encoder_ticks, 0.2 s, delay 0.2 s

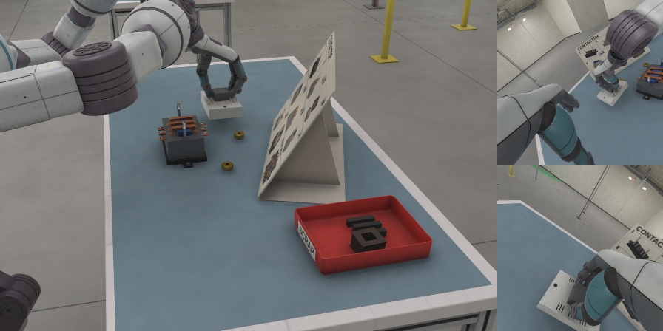R joints 136 -17 -90 75 64 -78 74, 657 472 95, 0 1 -100, 93 37 1, 38, tips 21 29 153, 33 87 155, 9 87 154. L joints 24 71 63 115 84 -107 8, 465 628 240, 0 0 -100, -100 0 0, 119, tips 21 14 152, 30 -130 154, 6 -130 154. Torso joints 289. Base. Camera 949 -972 676, -13 86 -49, 99 15 0
3591,1852,1026,2901,2779,1165,2894,38,21,29,153,33,87,155,9,87,154,2323,2851,2770,3361,3002,828,2141,119,21,14,152,30,-130,154,6,-130,154,289,0,0,2048

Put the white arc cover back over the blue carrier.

3651,1902,1072,2957,2832,1122,2885,23,24,56,146,32,72,151,8,73,150,2323,2851,2770,3362,3002,828,2142,119,21,13,152,30,-130,154,6,-130,154,289,0,0,2048
